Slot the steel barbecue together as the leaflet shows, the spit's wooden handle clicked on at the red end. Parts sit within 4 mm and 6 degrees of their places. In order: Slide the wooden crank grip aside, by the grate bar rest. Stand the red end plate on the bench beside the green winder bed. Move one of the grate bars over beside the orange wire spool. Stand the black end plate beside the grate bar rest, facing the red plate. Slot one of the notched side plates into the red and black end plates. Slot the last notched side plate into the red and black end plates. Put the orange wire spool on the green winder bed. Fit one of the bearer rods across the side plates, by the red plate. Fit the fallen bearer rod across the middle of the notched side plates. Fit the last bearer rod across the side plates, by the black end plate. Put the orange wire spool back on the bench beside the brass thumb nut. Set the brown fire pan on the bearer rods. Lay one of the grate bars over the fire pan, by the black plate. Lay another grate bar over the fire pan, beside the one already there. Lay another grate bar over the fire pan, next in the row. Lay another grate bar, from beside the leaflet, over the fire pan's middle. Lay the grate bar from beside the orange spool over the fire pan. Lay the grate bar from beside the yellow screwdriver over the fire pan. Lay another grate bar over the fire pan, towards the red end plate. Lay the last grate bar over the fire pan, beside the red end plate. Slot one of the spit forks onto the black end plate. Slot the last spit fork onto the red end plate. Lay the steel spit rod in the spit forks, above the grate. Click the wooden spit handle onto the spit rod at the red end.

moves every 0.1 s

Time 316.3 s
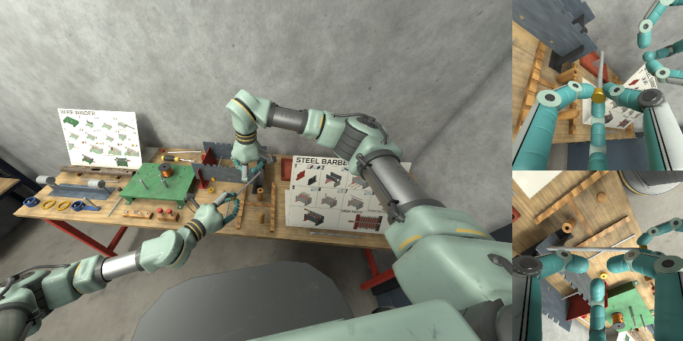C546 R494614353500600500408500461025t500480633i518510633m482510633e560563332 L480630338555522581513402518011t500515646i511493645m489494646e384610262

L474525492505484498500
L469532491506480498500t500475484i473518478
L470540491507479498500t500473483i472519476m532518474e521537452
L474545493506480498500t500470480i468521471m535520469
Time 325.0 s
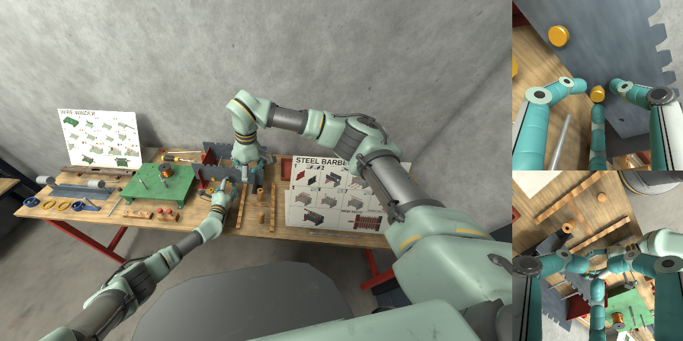C546 R494615353500600501408500460025t500480633i518510633m482510633e560563332 L468662384515507599501400507033t500525647i521488646m478488646e423629272

L499498489m500499500
L499497483
L500496481
L505494485
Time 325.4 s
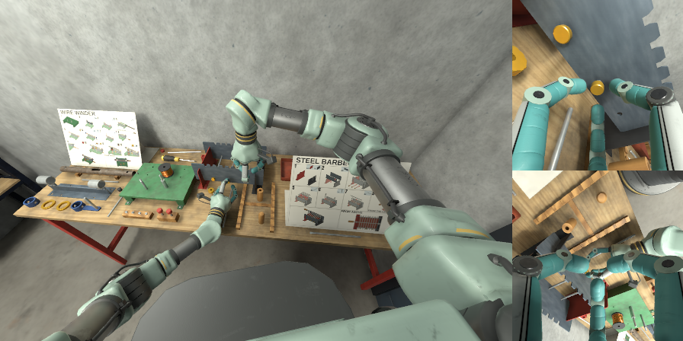C546 R494615353500600500408500460025t500480633i518510633m482510633e560563332 L467662380515507599501400507034t500525647i521488646m479487646e421631268

L510492491
L514490498
L514491502
L510493505
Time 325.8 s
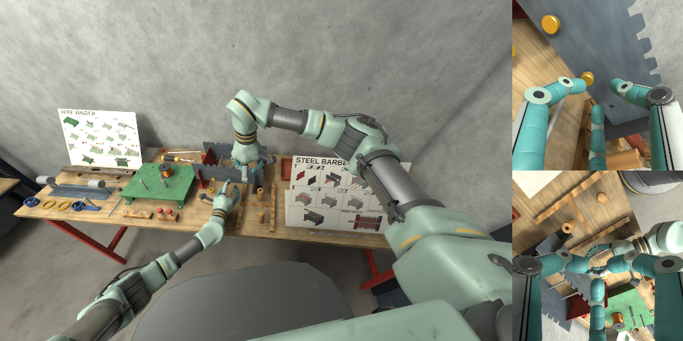C546 R494615353500600501408500460025t500480633i518510633m482510633e560564332 L471660378515507599501400507034t500525647i522488646m479487646e422632267

L505495506
L502497506
L500498506
L501498505
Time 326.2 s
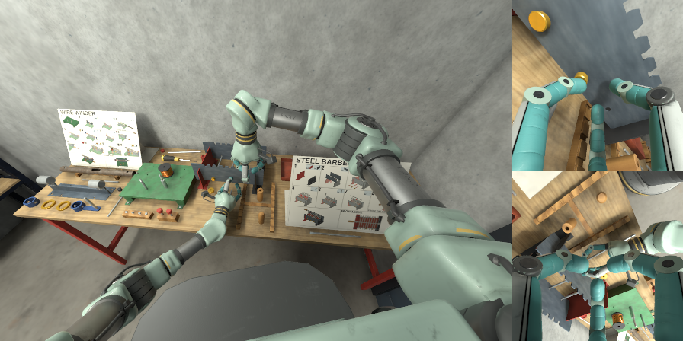C546 R494615353500600501408500460025t500480633i518510633m482510633e560563332 L473659381515507599501400507034t500525647i521488646m479487646e424631269

hold
hold
hold
hold
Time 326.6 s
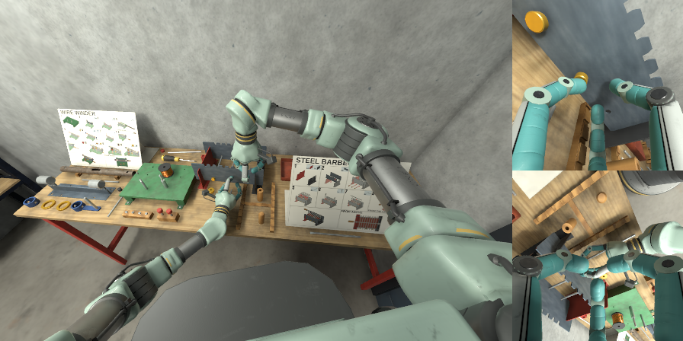C546 R494615353500600501408500460025t500480633i518510633m482510633e560563332 L473659382515507599501400507034t500525647i521488646m479487646e424631270

Rt500493506i506503506m494504506
Rt500474515i522513515m477513515
Rt500456515i538522515m462522515
Rt500452508i545526507m455526507
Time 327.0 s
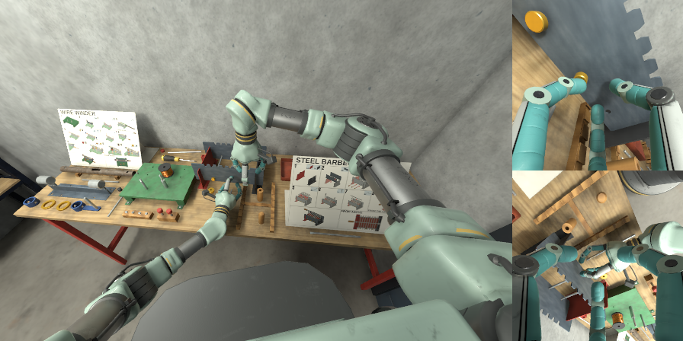C546 R494615353500600501408500460071t500456647i537521647m463521647e560563332 L473659382515507599501400507034t500525647i521488646m479487646e424631270

Rt500463500i533519500m467519500
Rt500479497i519511497m481511497
hold
hold
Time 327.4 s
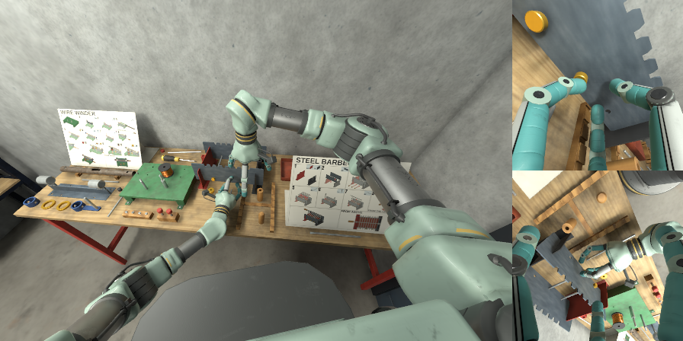C546 R494615353500600501408500460142t500419647i570541647m430540647e560563332 L473659382515507599501400507034t500525647i521488646m479487646e424631270

hold
R500477499t500506500i497498500m503498500 L499496492e495499499
R500459499t500514500i490494500m510494500 L498494484e489501493
R500458499500499500500i490494500 L495487472501500501500e481503483
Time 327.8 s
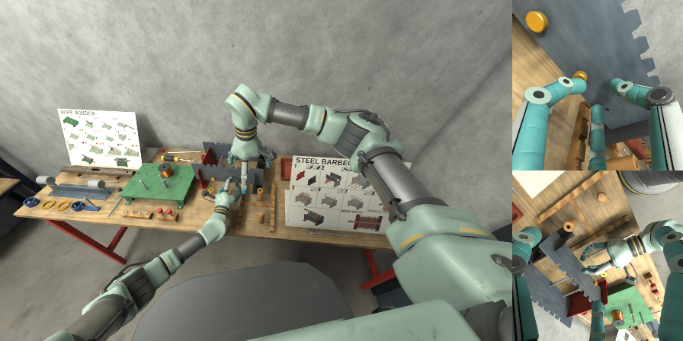C546 R494609353500600501408500460137t500424647i567538647m433538647e560559332 L472658380515507599501400507034t500525647i521488646m479487646e422631268

R500478497t500509499i491495499m509495499 L491479465503500501500e475504476
Rt500506500i491495500m509495500 L485465463507500503500e469502474
Ri490494500m510495500 L480455467511500504500e467498476
Rt500505500i490494500m510494500 L475449468515499506500
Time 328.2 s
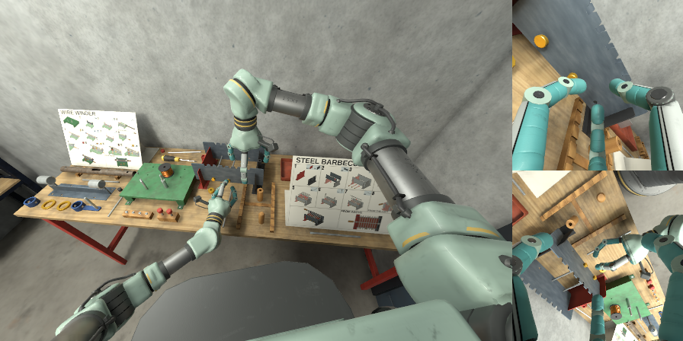C546 R494603353500600500409500460111t500435647i554531647m445532647e560556332 L468648368515501599504400501034t500525647i521488646m478487646e412632260

Rt500506500i490494500m510495500 L471449467517498507500
Rt500507500i490494500m510494500 L468454463521497508500
Rt500508500i490494500m510494500 L465460460524496509500
Rt500508500i490494500m510494500 L463467458528495509500
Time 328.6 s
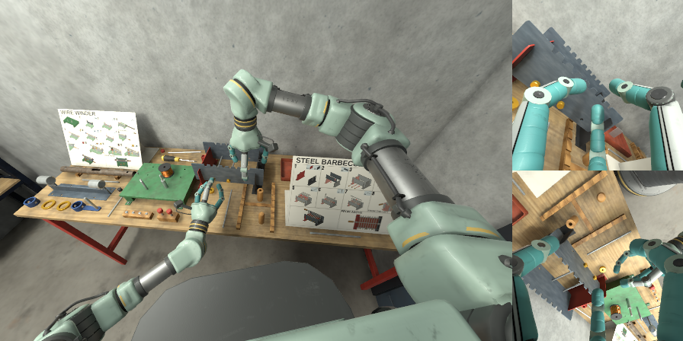C546 R494604353500600500408500460088t500443647i542524647m457525647e560556332 L457632356513480597514403478034t500525647i521488646m479487646e401631248

Rt500508500i490494500m510494500 L463472459530494509500
Rt500508500i489494500m510494500 L466478462531495510500
Rt500510500i489494500m511494500 L470482467531495511500
Rt500512500i489494500m511494500 L474485472531497513500
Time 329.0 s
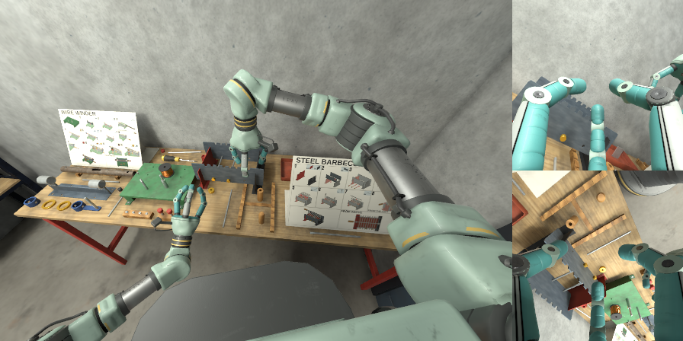C546 R494604353500600500408500460063t500453647i530517647m469518647e560556333 L444623343511449585527419448034t500525647i521488646m478487646e396630240

Rt500512500i495497500m506496500 L477486476530497515500
Rt500512500i495497500m505497500 L479487480528498518500
Rt500512500m503498500 L481487482527499520500
Rt500504499i493496498m507496498 L482488484525499521500
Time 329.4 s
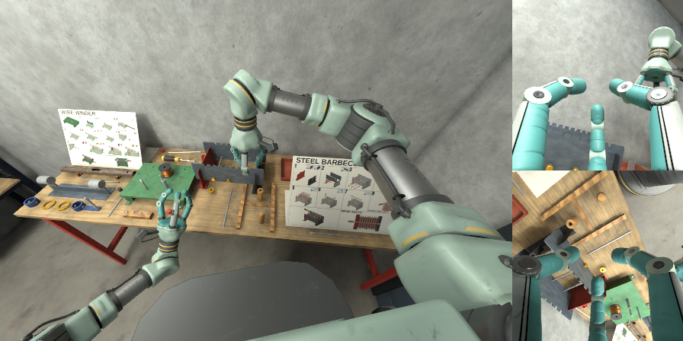C546 R494604353500600500408501460041t500469647i523513647m476514647e560556332 L436618334522426563542449425034t500525647i521488646m478487646e394628242

Rt500514495i479488490m521488490 L483488486524499522500
R501498499t500503499i497498499m503498499 L485488488524499522500
Rt500512497i489494495m511494495 L485487488524499523500
Rt500497503i511507505m489506505 L486487489524498523500
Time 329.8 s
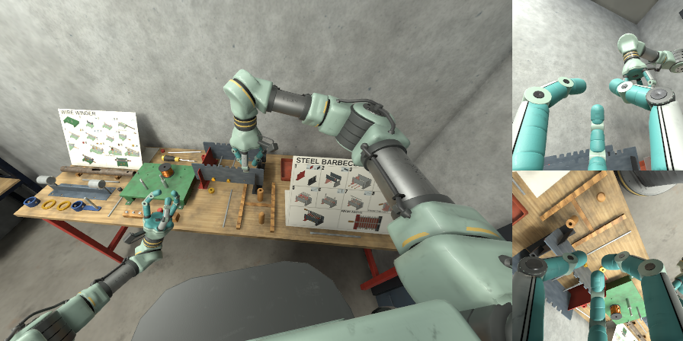C546 R494604353501600500408501460019t500478644i513507643m487507643e560556332 L431614329542419541552485416034t500525647i521488646m478487646e391624247

L486487489523497523500
Rm490506504 L487487490523497523500
L487486490523498523500
Ri502501500 L487486490523497523500
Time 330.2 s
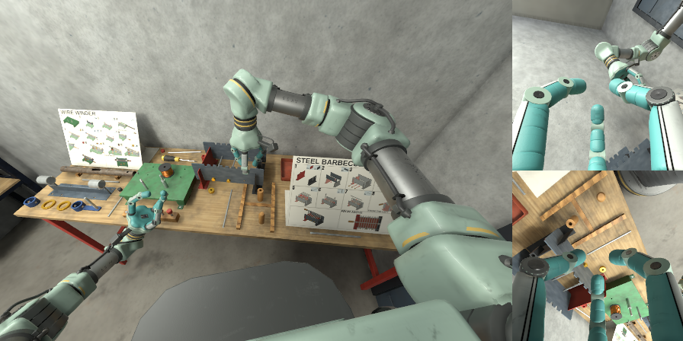C546 R494604353501600500408501460034t500475647i521513647m479512647e560556332 L426610325563425520554524419034t500525647i521488646m478487646e387619252

Ri501500500 L488486490523497523500
L489486490523497523500
L489485490524498522500
L490485490524498522500
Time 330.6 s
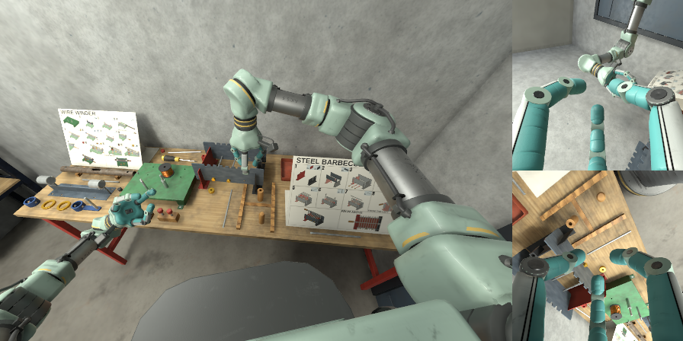C546 R494604353501600500408501460035t500475647i522513647m478513647e560556332 L422606322582442504545559433034t500525647i521488646m478487646e381611255

L491485490524497522500
L491485489523497523500
L491485489523497523500
L491485488523497523500
